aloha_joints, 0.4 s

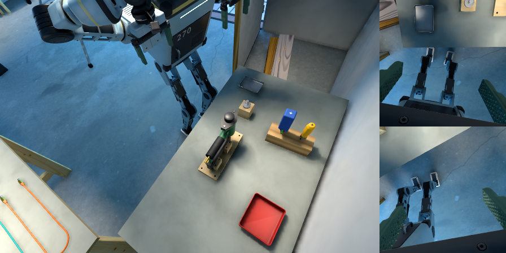R joints 16 121 42 123 -44 99 -130, 299 -311 1232, 0 0 -100, 0 -100 0, 110. L joints 125 14 -64 103 -69 115 -83, 364 30 1204, 0 0 -100, 0 -100 0, 110. Torso joints 449. Base. Camera 862 -570 1673, -47 25 -85, 66 73 -15
[2.174, 0.240, -1.111, 1.792, -1.211, 2.004, -1.454, 1.00, 0.288, 2.109, 0.737, 2.140, -0.776, 1.723, -2.276, 1.00, 0.449, 0.000, 0.000, 0.000]

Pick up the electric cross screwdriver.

[2.177, 0.236, -1.112, 1.789, -1.211, 2.004, -1.453, 1.00, 0.290, 2.105, 0.736, 2.140, -0.778, 1.727, -2.277, 1.00, 0.449, 0.002, -0.024, 0.028]
